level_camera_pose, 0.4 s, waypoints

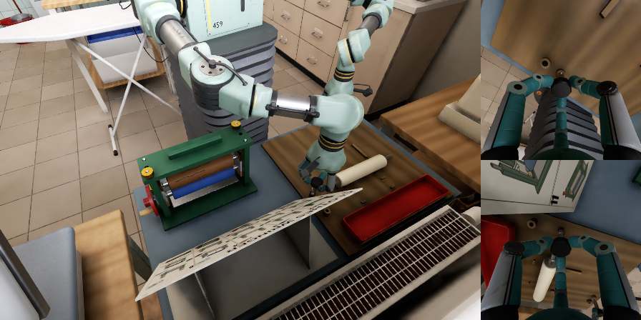R 204 560 407, 0 100 -1, -25 1 97, 28, tips 0 -22 145, 19 11 145, -19 11 145. L 328 577 727, 1 100 -1, 9 -1 -100, 28, tips 0 23 146, 20 -10 146, -19 -10 146. Base. Camera 1369, -2 75 66, 100 2 0
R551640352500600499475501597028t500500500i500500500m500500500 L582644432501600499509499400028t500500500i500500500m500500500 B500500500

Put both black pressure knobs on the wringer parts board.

R551641352500600499475501597013t500513494i484491492m516491492 L582645432501600499509499400013t500490496i489509494m510507496
